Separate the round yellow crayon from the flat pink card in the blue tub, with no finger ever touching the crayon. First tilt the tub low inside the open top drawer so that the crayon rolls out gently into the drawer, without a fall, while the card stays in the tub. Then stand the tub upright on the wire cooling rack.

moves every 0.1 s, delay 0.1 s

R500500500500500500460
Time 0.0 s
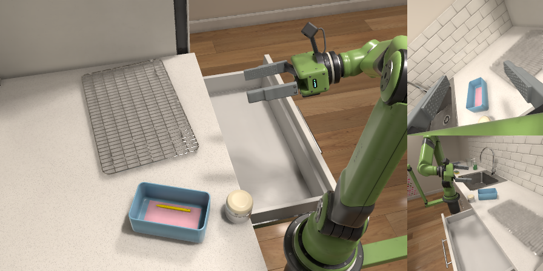C550 R524633397403524496505535593104

R496502499501499500460
R490504497502497500460
R479509493503493499500
R468515489505489498460
R459520486506486497460
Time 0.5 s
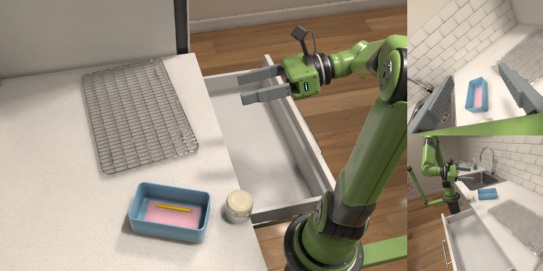C550 R518635396404525490499532595077

R455523484507484497460
R455524484508483498473
R455524484508482498500
R458524484508482497500
R461524484508483497500
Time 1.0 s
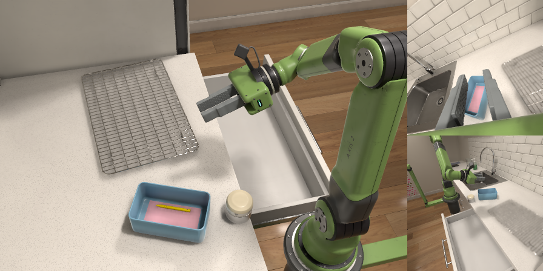C550 R494648387413533464469520593028

R464524485509483497500
R467523486509483498500
R469523486508482498500
R471523486508482497500
R474522487508482497500
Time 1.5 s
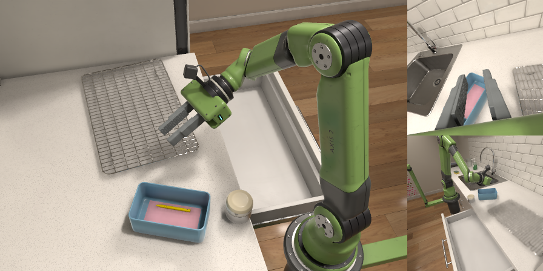C550 R477659380429543445443509581028

R476522487508483497500
R479522488508483498500
R481522488508483498500
R483521489508482498500
R486520489508483497500
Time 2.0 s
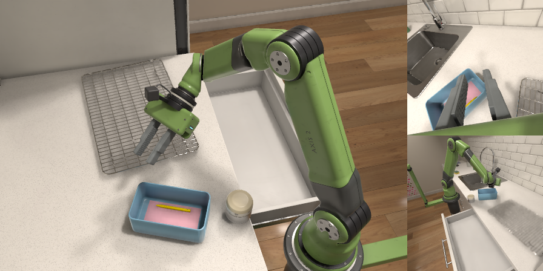C550 R467670374450554433421502561028

R489521490509482497500
R491520490508483497500
R493520491508483498500
R495519492508483498500
R498517493507484498500
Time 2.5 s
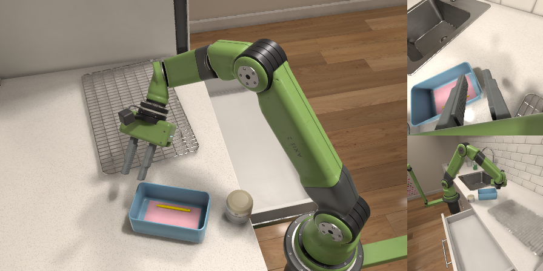C550 R462680369474566430406499534028

R499514494506486498500
R500511495505490498500
R501507497503494499500
R501503499502497500500
R500501500
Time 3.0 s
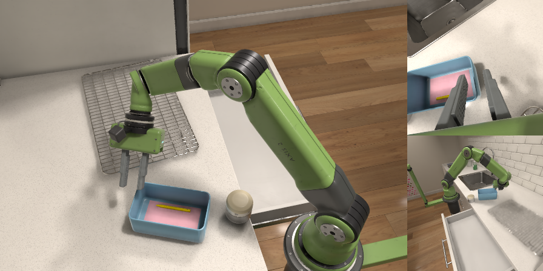C550 R462685367487572432402500519028

hold
hold
R501506497
R502512494
R502520490
R501526488
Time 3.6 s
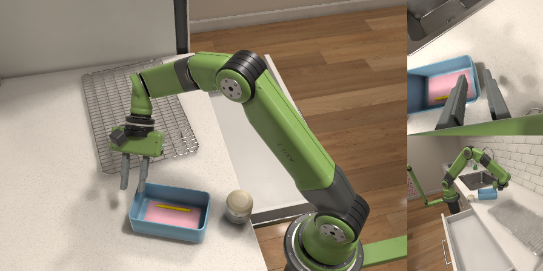C550 R463688365487572432402500519028

R500528487
R499525488
R499521490
R499517492
R499511494
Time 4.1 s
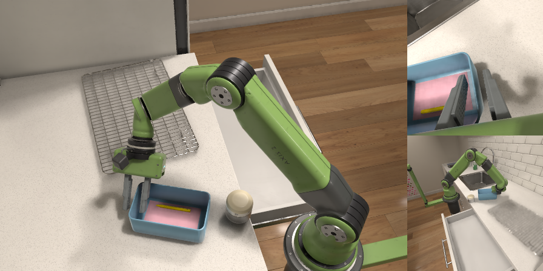C550 R462701359487572432402500519028

R499507496
hold
hold
hold
R500500500500500500472
hold
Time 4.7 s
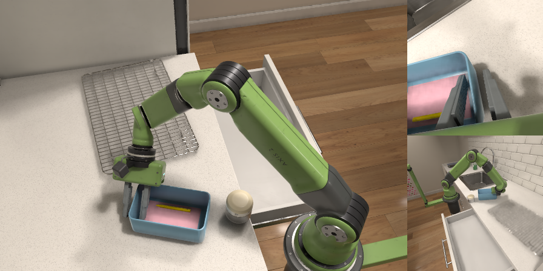C550 R462703358487572432402500519028

hold
hold
hold
hold
R500499500
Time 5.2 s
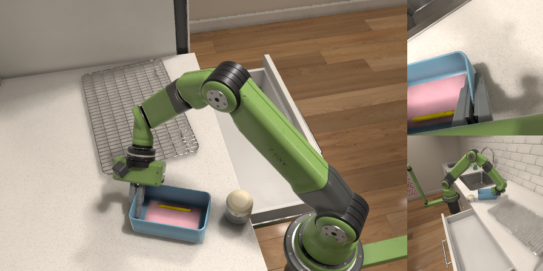C550 R462703358487572432402500519002

R500495500
R500489500502500499500
R500481501505500498500
R500476502508500498500
R500479502508500499500
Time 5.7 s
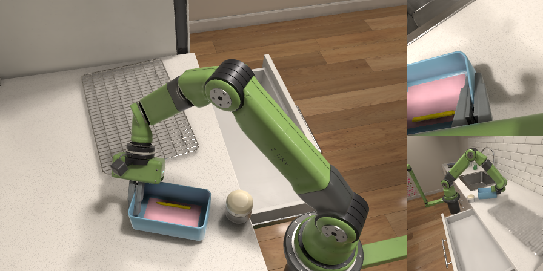C550 R462698358488575435402500519002

R501486501506500499500
R501493500503500499500
R500497500
hold
hold
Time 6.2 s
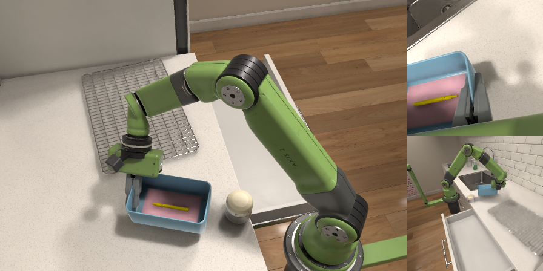C550 R462693359489580441402500519002

hold
R502498505500502499500
R504496512501505499500
R507495523502510498500
R510495533502515498500
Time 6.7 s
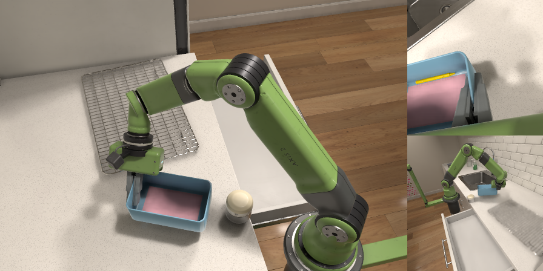C550 R463692361487580442402500522002

R513497540501518497500
R516498543500519496500
R518500543500520495500
R519501543499520495500
R519503542498520496500
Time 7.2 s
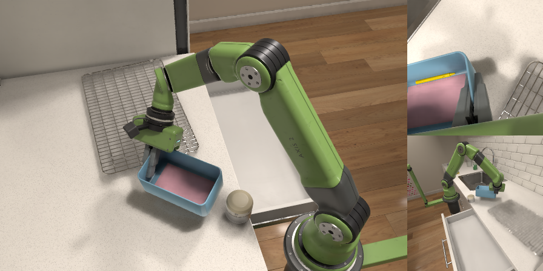C550 R470691382474582449415506553002

R520503542498520496500
R522504539497520496500
R524504538497520495500
R526504535496519495500
R528503533495519496500
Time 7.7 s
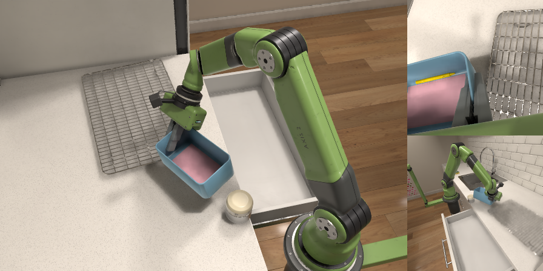C550 R482693402463582456439514578002

R530503530494519496500
R531504528494520496500
R532504525494519496500
R533504524494519497500
R534504523493519498500
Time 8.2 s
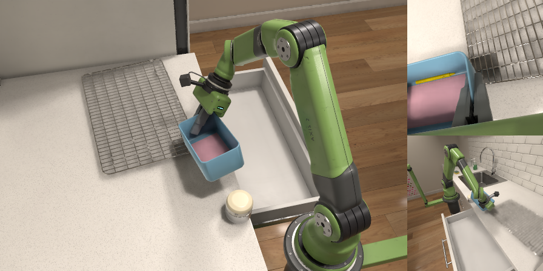C550 R497694416454580462469526592002

R534504521492519498500
R535503519492519498500
R535503518492518499500
R535503517492519500500
R534503515492519500500
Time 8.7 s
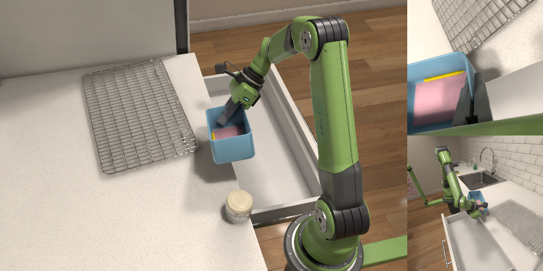C550 R515696426444576468501539592002

R535503514492519501500
R535503512491518501500
R535503511491518502500
R534502511492518502500
R534502510492519503500
